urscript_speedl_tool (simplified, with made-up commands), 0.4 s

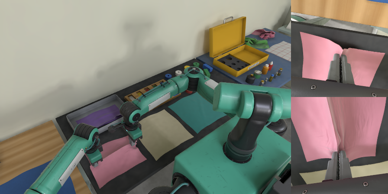R -65 846 640, -1 100 0, -57 0 82, 2. L -225 847 527, 0 100 2, -57 -1 82, 2. Base. Camera 1748, 0 65 76, 100 0 0

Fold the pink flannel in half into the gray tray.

right: speedl(in_tool([-0.002, 0.006, -0.097, 0.00, 0.00, 0.00]), a=5)
right: rq_move(255)
left: speedl(in_tool([-0.001, 0.009, -0.099, 0.00, 0.00, 0.00]), a=5)
left: rq_move(255)
set_base([0.000, 0.000, 0.000])
